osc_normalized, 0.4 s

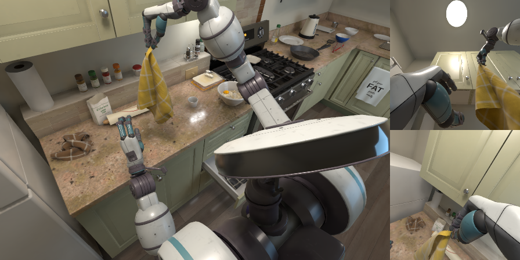R 762 -97 1468, 17 23 -96, 89 37 25, 0, tips 19 49 154, 30 63 155, 6 62 155. L 672 76 1189, 91 -42 5, -8 -31 -95, 62, tips 21 -17 153, 30 -99 154, 6 -99 154. Base. Camera 34 264 1796, 54 -45 -71, -61 -79 4

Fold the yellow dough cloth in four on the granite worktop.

[-0.001, -0.001, 0.127, 0.000, 0.000, 0.000, 0.99, 0.000, 0.000, 0.000, 0.000, 0.000, 0.000, 0.000, 0.000, 0.000, -0.034, -0.156, 0.053, 0.059, -0.327, 0.172, -0.05, 0.000, 0.000, 0.000, 0.000, 0.000, 0.000, 0.000, 0.000, 0.000, 0.000, 0.000, 0.000]
